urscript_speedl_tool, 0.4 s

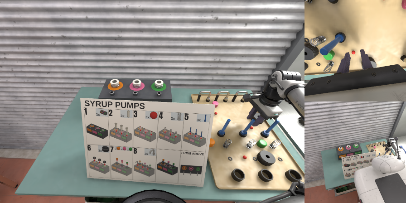R 460 510 408, 0 100 0, -12 0 99, 30. Base. Camera 567, 0 69 72, 100 0 0

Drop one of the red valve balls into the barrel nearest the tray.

speedl(in_tool([-0.019, -0.017, 0.008, 0.00, 0.00, 0.00]), a=5)
rq_move(185)
set_base([0.000, 0.000, 0.000])
